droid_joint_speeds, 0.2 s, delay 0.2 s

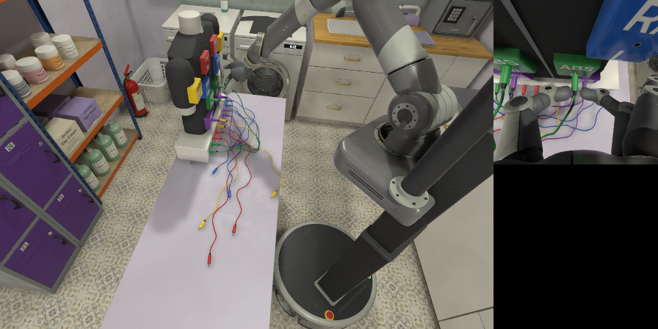R joints 7 51 17 90 40 16 -3, 795 154 220, 47 39 -79, 72 -69 9, 14, tips 0 -20 158, 30 123 159, 0 17 160, -30 121 160. Torso joints 960. Base. Camera -99 689 887, 51 -39 -76, -58 -81 3

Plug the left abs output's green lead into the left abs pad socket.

[0.00, 0.00, 0.00, 0.00, 0.00, 0.00, 0.00, 0.91, 0.000, 0.000, 0.000, 0.000, 0.000, 0.000, 0.000, 0.000, 0.000, 0.000, 0.000, 0.000, 0.000, 0.000, 0.000, 0.00]
